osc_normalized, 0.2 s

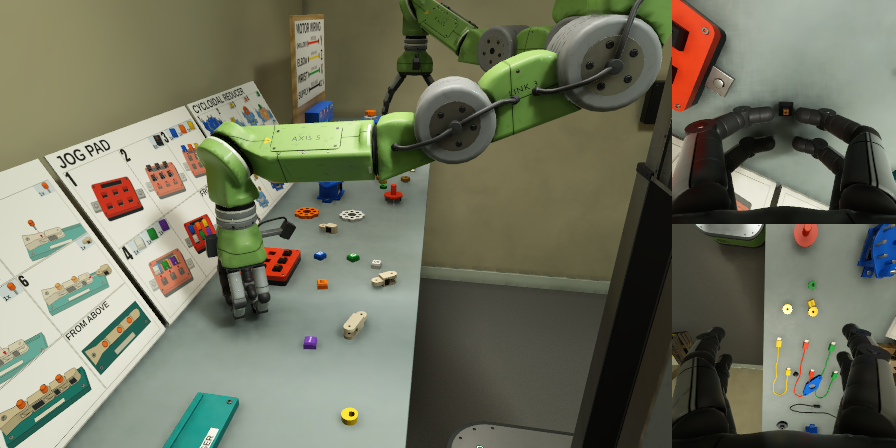R 376 -513 206, 0 0 -100, 99 12 0, 126, tips 18 -74 147, 18 74 147, -18 74 147, -18 -74 147. L 593 209 10, 0 0 -100, -58 81 0, 19, tips 18 17 131, 18 -17 131, -18 -17 130, -18 17 130. Base. Camera 313 840 445, 18 -90 -40, -98 -20 -1

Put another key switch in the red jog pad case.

[0.000, 0.000, 0.000, 0.000, 0.000, 0.000, -1.00, 0.000, 0.000, 0.000, 0.000, 0.000, 0.000, 0.000, 0.000, 0.000, 0.000, 0.000, 0.000, -0.008, 0.007, 0.003, 0.000, 0.000, 0.000, 0.85, 0.000, -0.038, 0.000, 0.000, 0.029, 0.001, 0.000, 0.032, 0.000, 0.000, -0.032, 0.001, 0.000, 0.000, 0.000]
